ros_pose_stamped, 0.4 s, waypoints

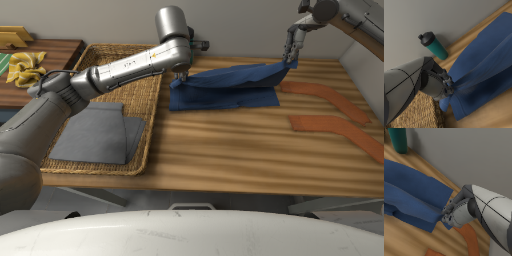R 649 -346 971, -29 0 -96, 96 0 -29, 0, tips 17 40 135, 26 54 136, 10 56 136, -11 52 132. L 627 33 907, -15 0 -99, -99 0 15, 0, tips 17 -42 134, 26 -58 136, 6 -58 136, -11 -51 131. Base. Head 0 58. Camera 125 -2 1346, 52 0 -85, 0 -100 0
right_pose: {position: {x: 0.6494, y: -0.3464, z: 0.9709}, orientation: {x: -0.701, y: -0.699, z: 0.103, w: 0.103}}
right_gripper: {position: 0.0000}
right_thumb: {thumb_x: 0.0168, thumb_y: 0.0401, thumb_z: 0.1348}
right_index: {index_x: 0.0256, index_y: 0.0541, index_z: 0.1357}
right_middle: {middle_x: 0.0096, middle_y: 0.0559, middle_z: 0.1361}
right_ring: {ring_x: -0.0111, ring_y: 0.0516, ring_z: 0.1316}
left_pose: {position: {x: 0.6268, y: 0.0326, z: 0.9069}, orientation: {x: 0.706, y: -0.704, z: -0.053, w: 0.053}}
left_gripper: {position: 0.0000}
left_thumb: {thumb_x: 0.0172, thumb_y: -0.0424, thumb_z: 0.1336}
left_index: {index_x: 0.0256, index_y: -0.0584, index_z: 0.1361}
left_middle: {middle_x: 0.0058, middle_y: -0.0579, middle_z: 0.1360}
left_ring: {ring_x: -0.0111, ring_y: -0.0509, ring_z: 0.1314}
base: {forward: 0.0000, left: 0.0000, turn_left: 0.000}
head: {pan: 0.002, tilt: 1.014}

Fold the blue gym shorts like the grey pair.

right_pose: {position: {x: 0.6660, y: -0.3461, z: 0.9491}, orientation: {x: -0.700, y: -0.698, z: 0.104, w: 0.105}}
right_thumb: {thumb_x: 0.0227, thumb_y: 0.0840, thumb_z: 0.1108}
right_index: {index_x: 0.0185, index_y: 0.0292, index_z: 0.1228}
right_middle: {middle_x: 0.0056, middle_y: 0.0426, middle_z: 0.1286}
right_ring: {ring_x: -0.0111, ring_y: 0.0518, ring_z: 0.1316}
left_pose: {position: {x: 0.6347, y: 0.0325, z: 0.8989}, orientation: {x: 0.705, y: -0.704, z: -0.056, w: 0.056}}
left_thumb: {thumb_x: 0.0222, thumb_y: -0.0808, thumb_z: 0.1120}
left_index: {index_x: 0.0195, index_y: -0.0326, index_z: 0.1230}
left_middle: {middle_x: 0.0052, middle_y: -0.0434, middle_z: 0.1280}
left_ring: {ring_x: -0.0111, ring_y: -0.0510, ring_z: 0.1314}
base: {forward: 0.0002, left: 0.0000, turn_left: 0.000}
